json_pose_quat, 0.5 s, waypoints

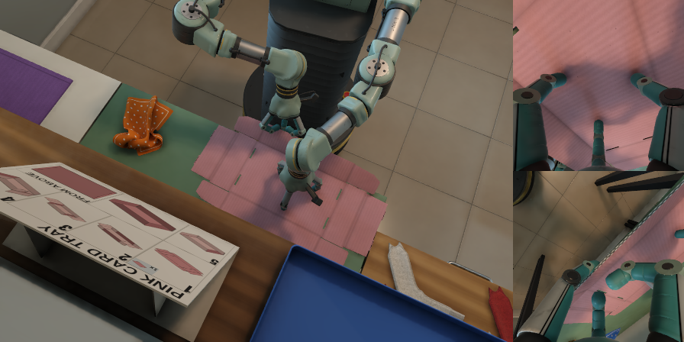R 502 -8 29, 36 10 -93, 93 7 37, 13, tips 0 -5 149, 17 10 108, -16 10 108. L 659 67 18, -1 0 -100, 98 -19 -1, 104, tips 0 60 147, 52 -30 147, -52 -30 147. Base. Camera 1122 56 1191, -38 -8 -92, -28 96 3
{"right": {"position": [0.502, -0.008, 0.029], "rotation": [0.100, 0.663, 0.724, 0.163], "gripper": 0.013, "thumb": [0.000, -0.005, 0.149], "index": [0.017, 0.010, 0.108], "middle": [-0.016, 0.010, 0.108]}, "left": {"position": [0.659, 0.067, 0.018], "rotation": [0.004, -0.772, -0.636, 0.003], "gripper": 0.104, "thumb": [0.000, 0.060, 0.147], "index": [0.052, -0.030, 0.147], "middle": [-0.052, -0.030, 0.147]}, "base": [0.000, 0.000, 0.000]}

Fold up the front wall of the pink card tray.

{"right": {"position": [0.511, -0.010, 0.041], "gripper": 0.014, "thumb": [0.000, 0.007, 0.143], "middle": [-0.017, 0.010, 0.108]}, "left": {"position": [0.660, 0.068, 0.012], "rotation": [0.001, -0.772, -0.636, 0.001], "gripper": 0.105, "index": [0.053, -0.031, 0.147], "middle": [-0.051, -0.029, 0.148]}}
